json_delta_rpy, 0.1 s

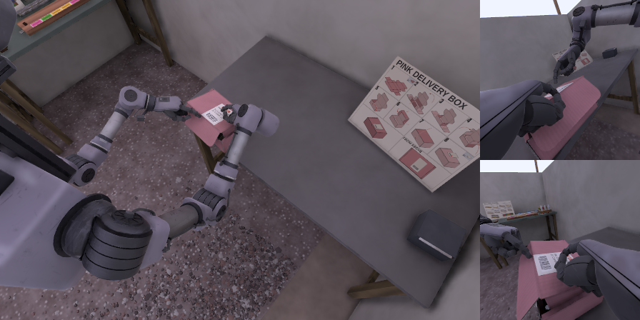R 570 -119 934, -31 57 -76, 86 50 2, 0, tips 32 78 94, 26 110 121, 5 40 64, -11 38 58, -27 36 54. L 526 44 913, 3 -43 -90, -66 67 -34, 0, tips 33 -78 95, 26 -110 121, 5 -40 64, -11 -37 59, -27 -36 55. Base. Camera 64 -496 1810, 39 26 -88, 45 -89 -6

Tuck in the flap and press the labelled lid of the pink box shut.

{"right": {"position": {"x": 0.4, "y": -1.0, "z": -2.5}}, "left": {"position": {"x": -9.7, "y": 2.9, "z": 0.6}}}
